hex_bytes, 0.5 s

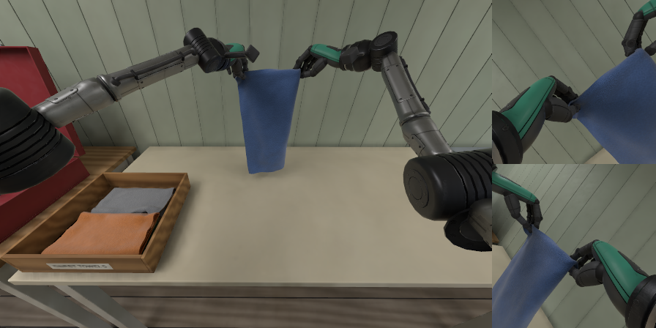R 176 60 618, -45 71 55, -45 -71 54, 0, tips 18 48 120, 26 59 126, 3 59 125, -13 52 122, -27 55 110. L -12 59 619, 22 71 67, -21 71 -68, 0, tips 17 -45 122, 23 -55 126, 4 -51 124, -13 -48 122, -28 -49 109. Base. Head 0 25. Camera 494, 0 55 83, 100 0 0

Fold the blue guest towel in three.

8088138317FC80F7F6FFF8008008008008008008008008008008008008008008007D88018178197FF808FFF800800800800800800800800800800800800800800800800800800800800
